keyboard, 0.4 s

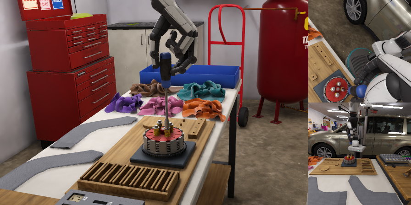R 24 201 976, -34 94 -1, 94 34 -3, 32, tips 21 40 176, 34 94 178, 8 94 178, -14 61 79, -31 59 72. Base. Camera 506, -1 30 95, 100 4 0

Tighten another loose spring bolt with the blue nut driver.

> r1 w1 q45 z2 thumb 0 -2 1 middle 0 2 0 ring 1 -2 9 little -1 -1 5
